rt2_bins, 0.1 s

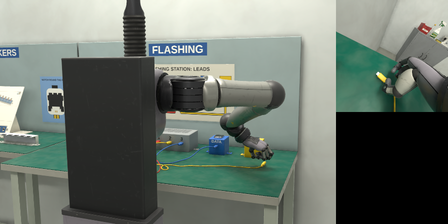R 515 -300 27, 36 -13 -93, -20 -98 6, 10, tips 15 23 90, 15 55 91, 6 36 62, -8 34 55. Base. Camera -1014 -549 452, 91 38 -15, 38 -92 -2

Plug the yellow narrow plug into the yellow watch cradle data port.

0 129 128 123 130 125 120 224 128 128 128 128 128 128 128 128 128 128 128 128 128 128 128
